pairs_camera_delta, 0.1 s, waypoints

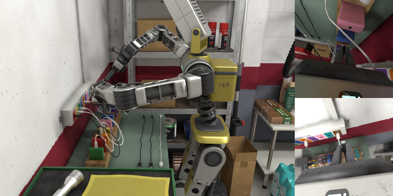R -220 -115 1476, -65 71 28, 2 -36 93, 15. L -212 57 1390, 1 49 87, -100 -1 2, 9. Base. Camera 703, 0 -93 -35

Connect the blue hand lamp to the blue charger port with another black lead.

R: position x=+0 y=+0 z=+0 rotation rx=-0.1 ry=+0.8 rz=+0.2 grip=-14 | L: position x=+0 y=+19 z=+8 rotation rx=-0.7 ry=-0.1 rz=+0.3 grip=-9 | base forward=+0 left=+0 turn_left=+0.0
